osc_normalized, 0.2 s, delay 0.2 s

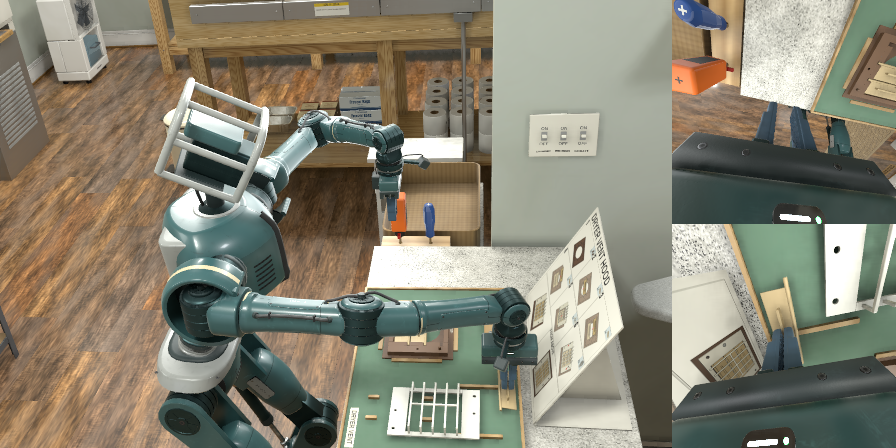R 640 -144 36, 0 4 -100, -100 1 0, 3. L 372 315 173, 0 -1 -100, 0 -100 1, 20. Base. Camera 558 -1447 1267, -16 83 -53, 99 13 -9

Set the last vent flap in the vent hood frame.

[-0.024, 0.032, 0.154, -0.002, 0.016, -0.131, 1.00, 0.000, 0.000, 0.000, 0.000, 0.000, 0.000, 0.63, 0.000, 0.000, 0.000]
